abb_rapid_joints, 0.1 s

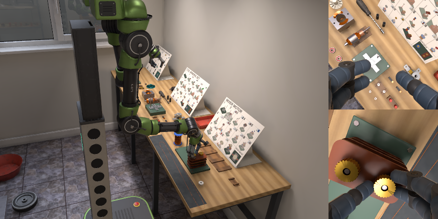R joints -2 -12 92 26 -48 138, 432 -161 93, 0 -1 -100, -85 -53 0, 21, tips 0 -20 144, 12 17 145, -12 19 146. L joints 52 8 122 46 -103 98, 437 545 404, 32 27 -91, 73 -68 5, 32, tips 0 25 145, 12 -24 147, -12 -24 147. Torso joints 819. Base. Camera -198 -1322 1074, 31 83 -47, 94 -34 3
T_ROB_R: MoveAbsJ [-2.0,-11.8,92.4,26.4,-47.6,137.7], vmax, fine, tool0;
T_ROB_R: g_MoveTo 20.7;
T_ROB_R: Set_thumb [0.0,-19.5,143.7];
T_ROB_R: Set_index [11.5,17.4,145.5];
T_ROB_R: Set_middle [-11.5,19.1,146.1];
T_ROB_L: MoveAbsJ [51.7,8.0,122.4,45.7,-102.8,98.3], vmax, fine, tool0;
T_ROB_L: g_MoveTo 31.5;
T_ROB_L: Set_thumb [0.0,24.6,145.4];
T_ROB_L: Set_index [11.5,-23.7,146.5];
T_ROB_L: Set_middle [-11.5,-24.3,146.9];
Set_torso [819.2];
Set_base [0.0,0.0,0.0];

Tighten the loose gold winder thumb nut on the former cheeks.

T_ROB_R: MoveAbsJ [2.1,-8.4,89.2,39.1,-65.0,106.2], vmax, fine, tool0;
T_ROB_R: g_MoveTo 19.8;
T_ROB_R: Set_thumb [0.0,-18.7,143.5];
T_ROB_R: Set_index [11.5,17.0,145.3];
T_ROB_R: Set_middle [-11.5,18.8,146.0];
T_ROB_L: g_MoveTo 31.4;
T_ROB_L: Set_thumb [0.0,24.0,145.4];
T_ROB_L: Set_index [11.5,-23.8,146.4];
T_ROB_L: Set_middle [-11.5,-24.3,147.0];
Set_base [0.0,-0.1,0.0];
